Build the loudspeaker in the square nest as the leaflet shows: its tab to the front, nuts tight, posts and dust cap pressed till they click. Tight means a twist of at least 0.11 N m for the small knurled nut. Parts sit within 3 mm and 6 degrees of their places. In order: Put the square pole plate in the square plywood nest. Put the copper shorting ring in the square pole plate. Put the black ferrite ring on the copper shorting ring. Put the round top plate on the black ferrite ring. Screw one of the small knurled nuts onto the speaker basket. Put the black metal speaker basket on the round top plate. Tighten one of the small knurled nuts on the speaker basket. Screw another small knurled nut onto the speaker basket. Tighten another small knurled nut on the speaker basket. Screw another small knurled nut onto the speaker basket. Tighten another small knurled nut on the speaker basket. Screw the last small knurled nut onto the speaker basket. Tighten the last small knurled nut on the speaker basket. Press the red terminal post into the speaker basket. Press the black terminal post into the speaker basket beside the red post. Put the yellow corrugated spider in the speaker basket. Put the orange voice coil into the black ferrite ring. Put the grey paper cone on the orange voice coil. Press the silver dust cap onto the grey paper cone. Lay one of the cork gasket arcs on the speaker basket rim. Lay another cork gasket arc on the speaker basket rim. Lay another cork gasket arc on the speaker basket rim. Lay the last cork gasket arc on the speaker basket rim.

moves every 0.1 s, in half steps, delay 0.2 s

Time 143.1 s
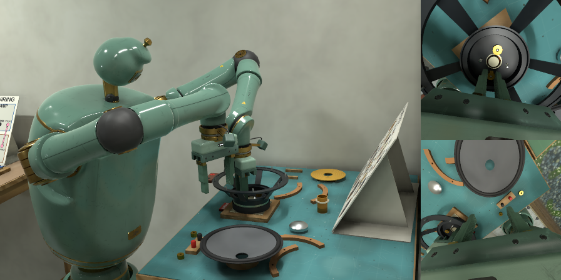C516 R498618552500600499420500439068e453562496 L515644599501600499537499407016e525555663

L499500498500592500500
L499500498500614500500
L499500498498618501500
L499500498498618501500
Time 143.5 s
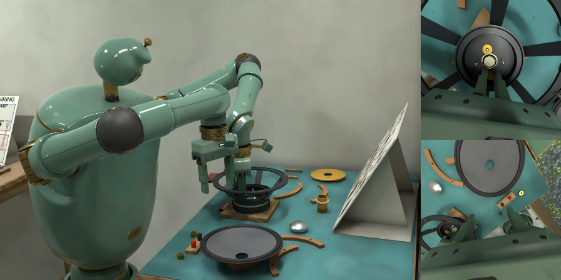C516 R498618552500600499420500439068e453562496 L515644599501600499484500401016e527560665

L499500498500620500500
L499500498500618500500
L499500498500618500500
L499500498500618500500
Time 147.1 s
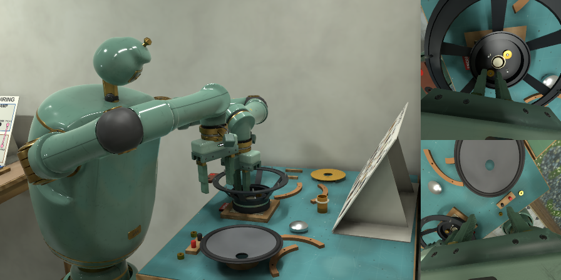C516 R498618552500600499420500439068e453562496 L516640599501600499591499459019e531592670

L498500501500384500500
L498500501499384498500
L500502500499384498500
L499502498500384500500
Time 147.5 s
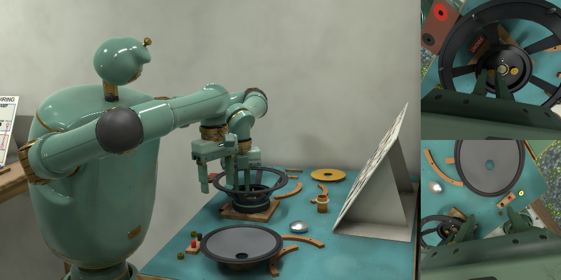C516 R498618552500600499420500439068e453562496 L515640599501600499591499541019e531586670

L497500499500384500500
L498500501500386500500
L498500501500386500500
L499500498500386500500
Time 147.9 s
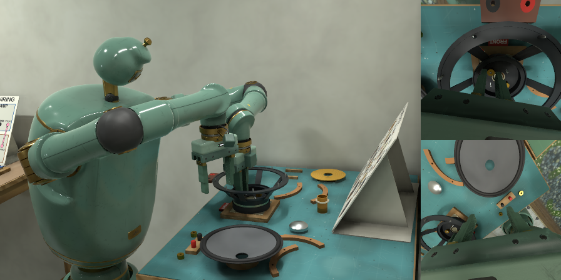C516 R498618552500600499420500439068e453562496 L515640599501600499540500592019e531581670

L499502498500386500500
L498502501500384500500
L498500501500384500500
L497500499500384500500
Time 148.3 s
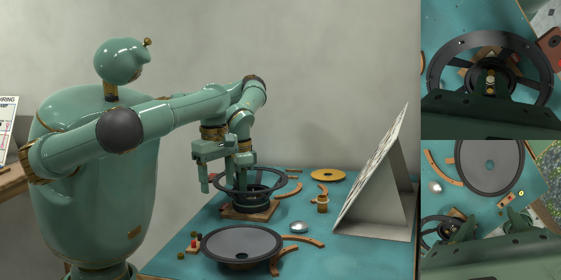C516 R498618552500600499420500439068e452562496 L515640599501600499458501591019e530576670

L499500498500384500500
L500502500500386500504e494464497
L500502500500386500500
L498500501500384500500
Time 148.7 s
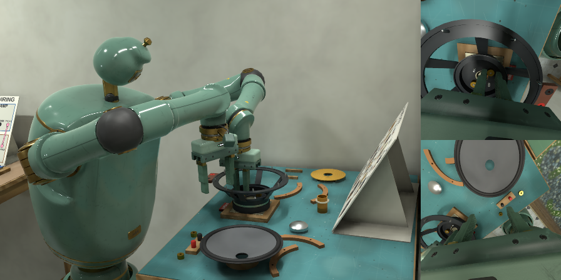C516 R498618552500600499420500439068e453562496 L515640599501600499404501529023e529569669

L498500501500386500500
L500500500500386500500
L500502500500384500500
L500502500498384501500
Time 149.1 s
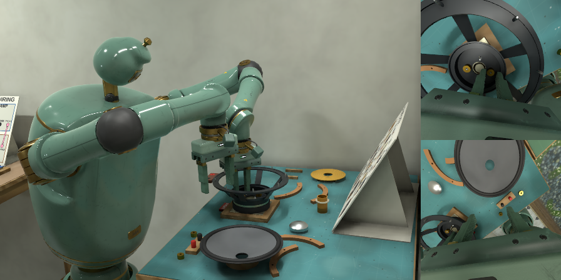C516 R498618552500600499420500439068e453562496 L515639599501600499420500440023e527563667

L498500501498384501500
L498500501500386500500e494484494
L498504501500386500500
L498508501500392500500
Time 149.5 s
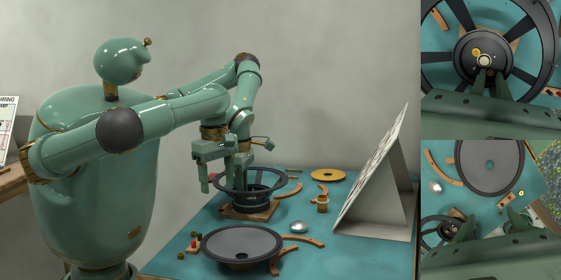C516 R498618552500600499420500439068e453562496 L515640599501600499492499400023e525557666

L498516501500426500500
L498524501500464500500
L500520500500488500500
L500510500500498500477
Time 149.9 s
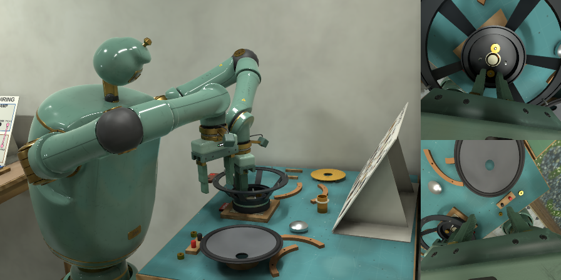C516 R498618552500600499420500439068e452562496 L515643599501600499537499407023e525555663

hold
hold
hold
L499500498500508500500
L499500498500548500500
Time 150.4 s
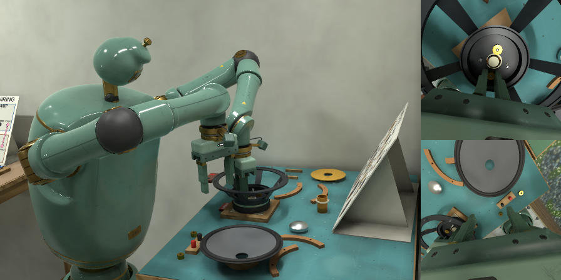C516 R498618552500600499420500439068e453562496 L515644599501600499537499407016e525555663

L499500498498590501500e516550519
L499500498498612501500
L499500498498618501500
L499500498499620498500
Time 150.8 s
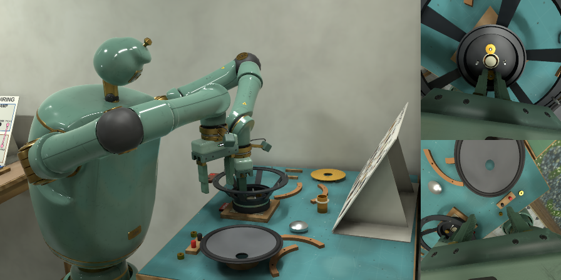C516 R498618552500600499420500439068e452562496 L515644599500600499485500401016e528562666

L499500498499618498500
L499500498498618501500
L499500498498618501500
L499500498500618500500
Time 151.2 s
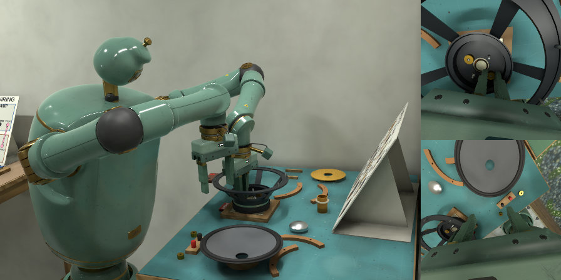C516 R498618552500600499420500439068e452562496 L515644599501600499421500438016e529569668

L499500498499618498500
L499500498497618499500
L497500499498618501500
L497500499500618500500
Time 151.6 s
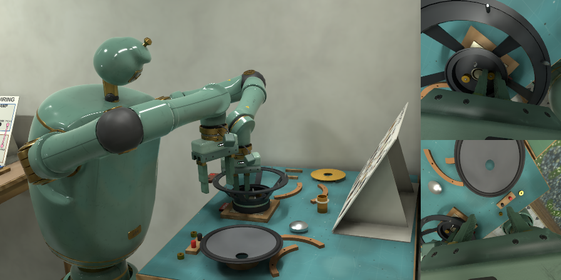C516 R498618552500600499420500439068e452562496 L515644599501600499405501530016e530575669

L497500499500618500500
L498500501500618500500
L498500501500616500500
L498500501500618500500
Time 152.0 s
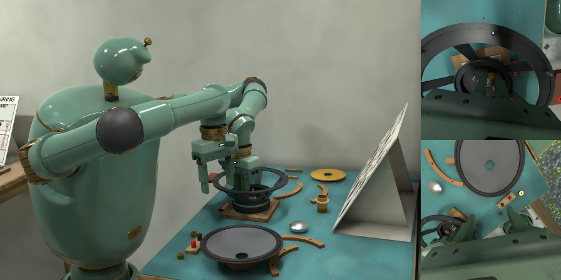C516 R498618552500600499420500439068e452562496 L515644599501600499451501587016e531581670

L498500501500618500500
L498500501500616500500
L498500501500616500500
L500500500500618500500
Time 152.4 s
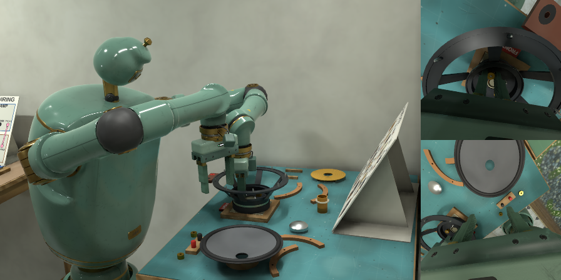C516 R498618552500600499420500439068e452562496 L515644599501600500533500594016e531586670

L500500500500618500500e500520504
L500500500500618500500
L501500502500616500500
L501500502500616500500
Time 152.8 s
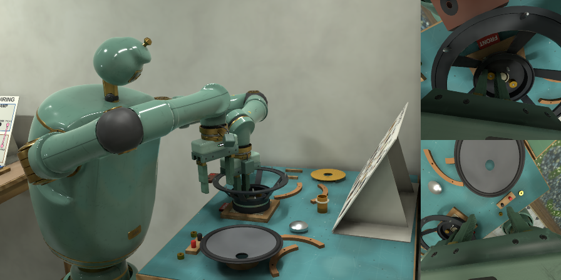C516 R498618552500600499420500439068e452562496 L515644599501600499593499536016e531591670

L501502502500618500500
L500502500500618500500
L500502500500610500500
L500502500500570500500
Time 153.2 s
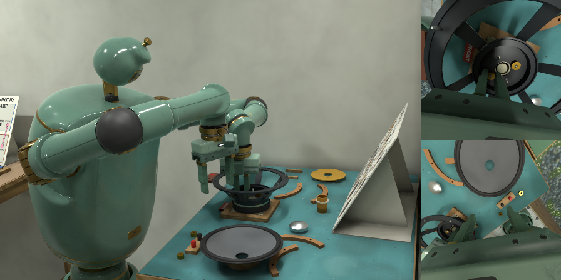C516 R498618552500600499420500439068e452562496 L515644599501600499589499453016e531597670

hold
L501500502500504500500
hold
hold
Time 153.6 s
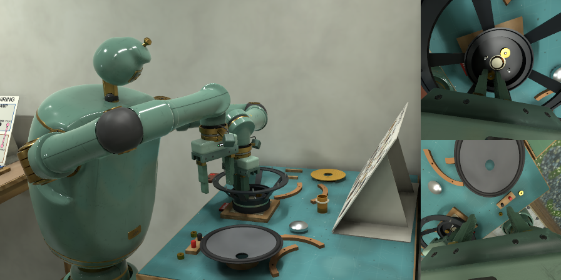C516 R498618552500600499420500439068e452562496 L515644599501600499562499421016e530599670

L501500502500498500514
L500500500500498500503
L500500500
L498490501500494500500
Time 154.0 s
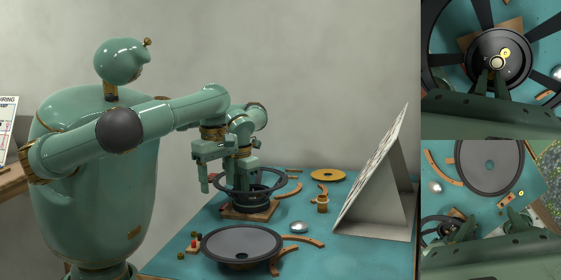C516 R498618552500600499420500439068e452562496 L515644599500600499562499421030e530599670

L498478501500482500500
L498480501500446500500
L498490501500408500500
L500498500500390500500
